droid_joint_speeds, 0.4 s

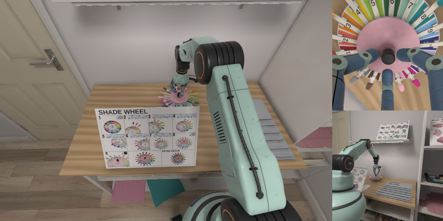R joints 9 54 64 1 57 -122, 635 -104 97, 1 1 -100, -37 93 0, 30, tips 0 -23 146, 20 12 146, -20 11 146. Torso joints 314. Base. Camera 41 185 741, 59 -20 -78, -33 -95 0

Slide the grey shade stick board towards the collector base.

[0.13, -0.39, 0.60, 0.01, -0.21, 0.16, 0.78, 0.000, 0.000, 0.000, 0.000, 0.000, 0.000, 0.000, 0.000, 0.000, 0.000, 0.000, 0.000, 0.000]
